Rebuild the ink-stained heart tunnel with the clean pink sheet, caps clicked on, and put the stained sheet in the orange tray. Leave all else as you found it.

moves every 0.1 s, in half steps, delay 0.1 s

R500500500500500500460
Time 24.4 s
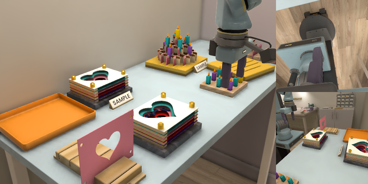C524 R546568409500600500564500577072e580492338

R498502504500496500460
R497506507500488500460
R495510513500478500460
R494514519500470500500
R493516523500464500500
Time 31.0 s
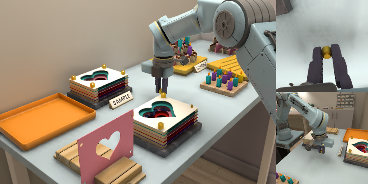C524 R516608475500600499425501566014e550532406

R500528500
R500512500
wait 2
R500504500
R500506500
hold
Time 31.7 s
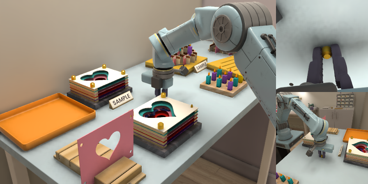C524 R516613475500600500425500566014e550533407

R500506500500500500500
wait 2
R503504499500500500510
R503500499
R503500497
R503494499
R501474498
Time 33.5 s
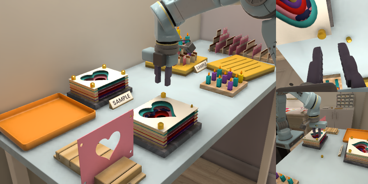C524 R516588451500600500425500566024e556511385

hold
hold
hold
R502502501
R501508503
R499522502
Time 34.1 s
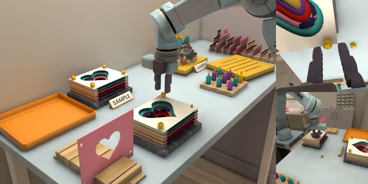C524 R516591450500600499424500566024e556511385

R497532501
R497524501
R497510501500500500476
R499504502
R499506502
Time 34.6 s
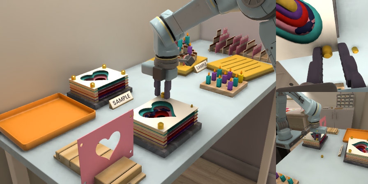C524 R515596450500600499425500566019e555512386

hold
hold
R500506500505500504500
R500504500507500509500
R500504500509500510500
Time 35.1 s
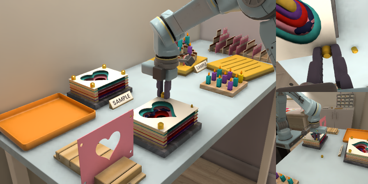C524 R515596450498600502425497566014e556511385

R500502500511500511500
R500500500510500513500
R500502500510500513500
R500502500509500510500
R501500498508500507500
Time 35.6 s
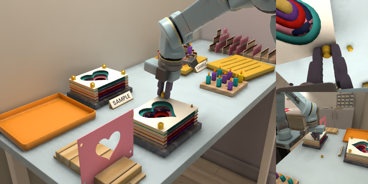C524 R515595451487599510426484565014e560508382

R503498499502500501500
R501494498495500496500
R500494500495500496500
hold
hold
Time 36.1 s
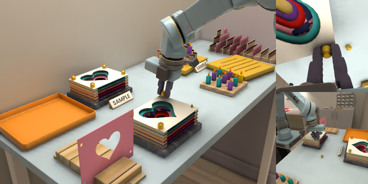C524 R515594450488599510426484565014e560508382

hold
R499478502
R498456506498500499500
R494448530494500493500
R487458559489500489500
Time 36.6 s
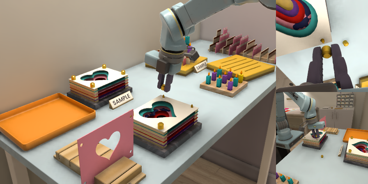C524 R515586453490599508425487565014e560509382

R482496577488500487500
R483534579488500487500
R487574557491500490500
R493596532496500494500e469554544
R497598512
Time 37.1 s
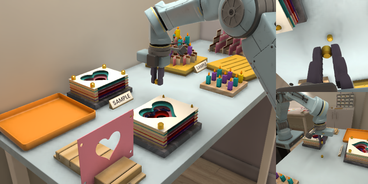C524 R511598469500600499425500566014e550526400

R499590502
R501564498
R500538500
R500518500
hold
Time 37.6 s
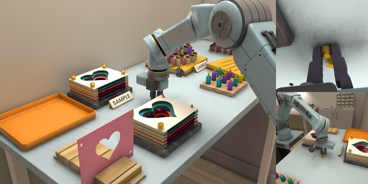C524 R511613470500600500425500566014e548531404

hold
R501500498500500500510
hold
R503500499
R503494499
R503476499
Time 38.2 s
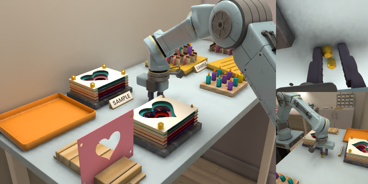C524 R512613469500600500425500566024e549530403

R499454497
R496428490
R490410477
R480414453
R470428431
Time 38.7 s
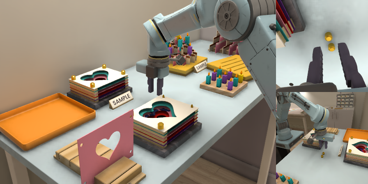C524 R510596466500600500425500566024e550521395

R465456417
R462478407
R456490400
R456496400
R458500401
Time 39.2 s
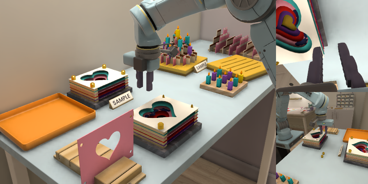C524 R500587441500600500425500566024e549510379

R462502407
R473514433
R484524461
R493518484
hold
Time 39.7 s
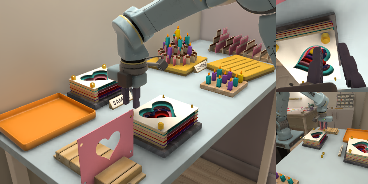C524 R492590423500600500425500566024e548507372

hold
hold
R498504499
R498510499
R498522499
R499530502
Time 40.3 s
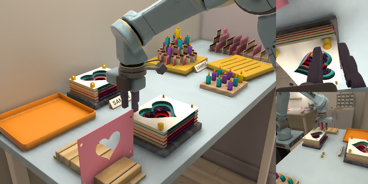C524 R492592423500600500425500566024e547507372

R497522501
R497510501500500500476
R499504502
R499506502
hold
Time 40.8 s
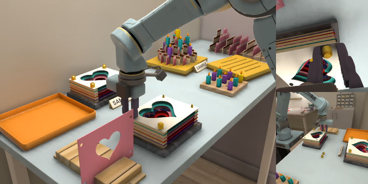C524 R492596423500600500425500566015e546508373

hold
R499504502503500503500
R500504500507500509500
R500502500509500510500
R500502500511500511500
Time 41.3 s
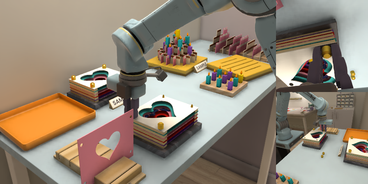C524 R492596423496600503425495566014e548507372

R500500500510500513500
R502502501508500512500
R502502501509500510500
R500500500508500507500
R500496500502500501500
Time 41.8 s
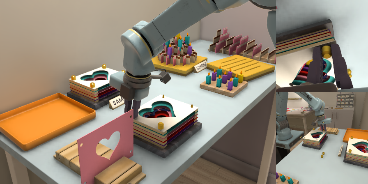C524 R492595423486598511426482565014e552504369

R501494498495500496500
R500494500495500496500
hold
hold
hold
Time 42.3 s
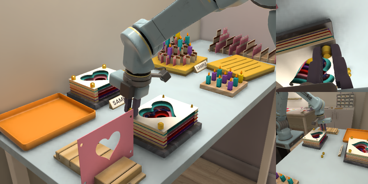C524 R492594423488599510426484565014e551504369

R500478500
R496456500499500497500
R470450505496500494500
R438460509491500490500
R420494511488500487500
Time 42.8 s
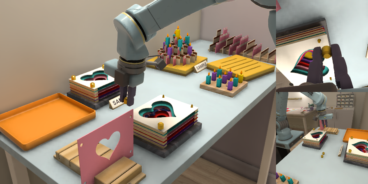C524 R485585424492599506425490565014e548506370

R417532512488500487500
R440572510491500490500
R465596505496500494500e447550528
R488598502498500499500e466536519
R498590499
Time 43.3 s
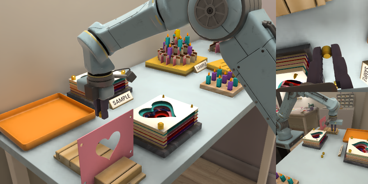C524 R471603426500600499425501566014e531521380

R502566501
R500540500
R501516498
hold
R500500500
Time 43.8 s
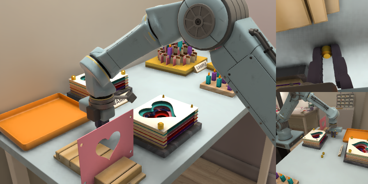C524 R472613426500600499425500566014e529524382

hold
R500500500500500500510
hold
R501500498
R503498497
R503494497
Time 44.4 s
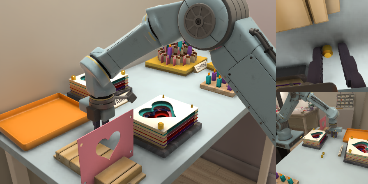C524 R472613426500600499425500566024e530523382

R503476499
R505452498
R516424493
R529410486
R554418472
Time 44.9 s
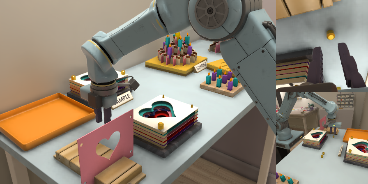C524 R476598424499600500425500566024e536516377

R576436462
R591462457
R597484453
R598496451
R592500455
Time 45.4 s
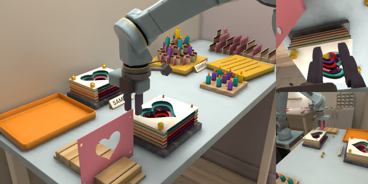C524 R500588412499600500425500566024e555501363

R569508468
R546514478
R520512489
hold
hold
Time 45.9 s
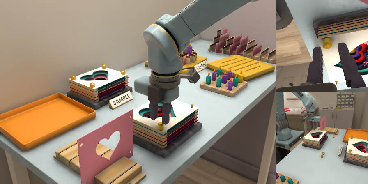C524 R511590407500600499425500566024e562498357

R499500502
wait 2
R500502500
R500508500
R500522500
R497530501
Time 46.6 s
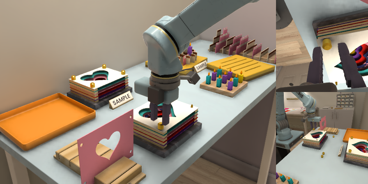C524 R511593407500600499425500566024e561498358

R497524501
R499512502500500500476
R499506502
hold
hold
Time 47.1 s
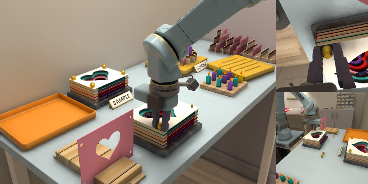C524 R510596407499600499425500566014e560499360

R499506502499500497500
R499504502496500494500
R499502502493500491500
R499500502491500490500
R500500500490500487500
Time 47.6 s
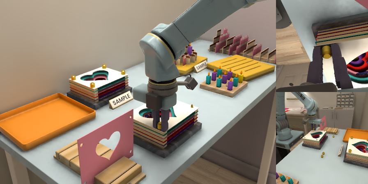C524 R510595407505600495425507566014e558500361

R500500500490500487500
R499500502489500489500
R499500502489500489500
R499500502493500491500
R497498501499500497500
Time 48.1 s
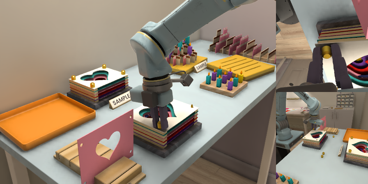C524 R510594407514598487426519564014e554502365

R499496502504500506500
R500496500
hold
hold
hold
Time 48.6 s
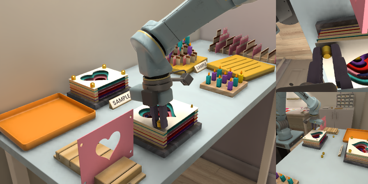C524 R510594407512599489426516565014e555501364

R500476500502500501500
R493456506
R463458526503500503500
R432478550504500506500
R414494562508500507500
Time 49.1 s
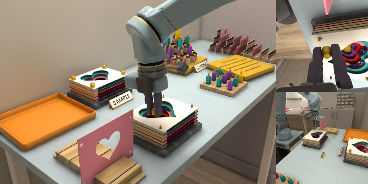C524 R502586413509599491425513565014e553503366

R411504565509500510500
R411516565509500510500
R413530564507500509500
R430556549506500507500
R451582536506500507500
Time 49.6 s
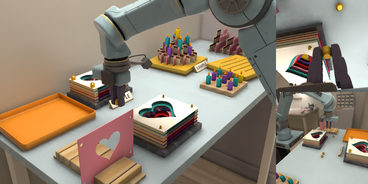C524 R480593429502600498425503566014e538516379

R475592520
R493590506e474528517
R500570500
R501544498
R502520501
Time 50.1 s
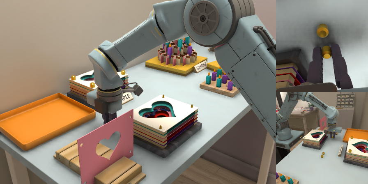C524 R476613432500600499425500566014e532523384

hold
hold
R500500500500500500510
R501500498
hold
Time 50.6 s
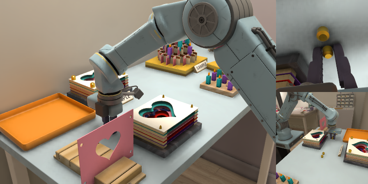C524 R477613431500600500425500566024e532523385

R503494499
R503474499
R504452500
R513424501
R528408505500500500515
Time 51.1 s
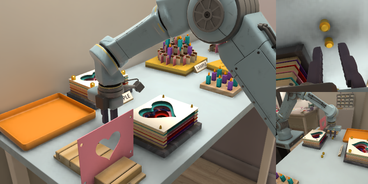C524 R478603431500600500424500566024e535519382

R555414509
R577438512
R595466515
R596492513
R573512510
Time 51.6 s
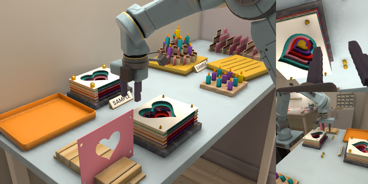C524 R499589435499600500424500566039e550509377

R543522507
R518520503
hold
hold
hold
R500510500
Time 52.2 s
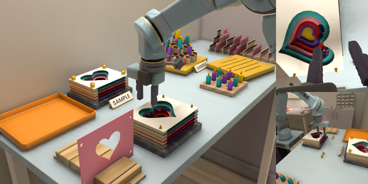C524 R505593435500600500425500566039e553508377

R500520500
R498522499
R498516499
R497508501
R498502504
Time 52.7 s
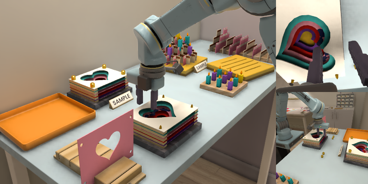C524 R505597435500600499425500566039e552509379

hold
hold
R500500500500500500485
hold
hold
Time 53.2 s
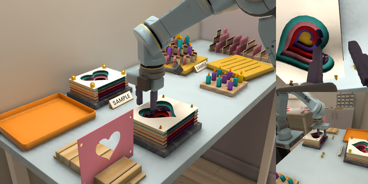C524 R505597436500600500425500566031e551509379

hold
hold
hold
R500500500500500500490
hold
hold
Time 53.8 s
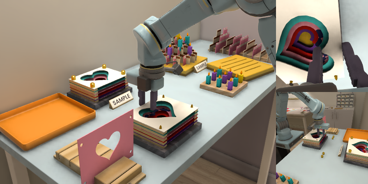C524 R505597436500600500425500566029e551509379

hold
hold
hold
R499496502
R501494503
R500494500
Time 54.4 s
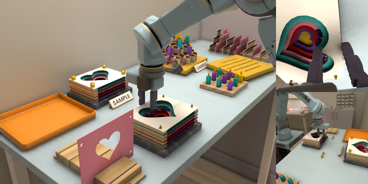C524 R505596436500600500425500566029e552509379

R499494497
R501492498
R502492501
R502492501
R501492498
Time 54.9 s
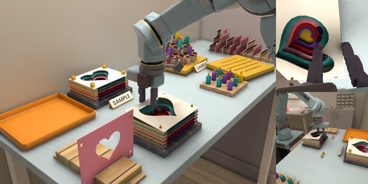C524 R505594436500600499425500566029e552509378

R501492498
R502492501
R500492500
R501492498
R501494498
